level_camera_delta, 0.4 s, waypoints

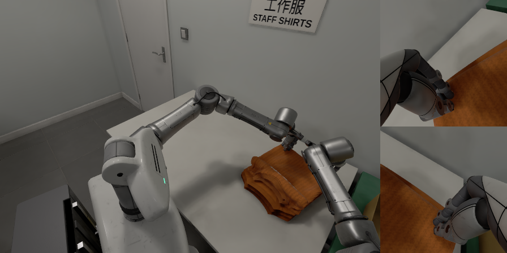R 564 678 506, -7 100 -4, 85 7 52, 0, tips 17 43 135, 25 55 136, 7 55 135, -11 56 131. L 480 680 661, -7 100 -4, -85 -8 -52, 0, tips 17 -39 135, 25 -56 136, 6 -55 135, -11 -56 132. Base. Camera 792, -1 63 78, 100 2 0

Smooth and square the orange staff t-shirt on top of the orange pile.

R500502500500500499500t501512496i498493497m500496499r500500500 L500500500500500499499t501492498i500503499m500501500r500499499 B500500499
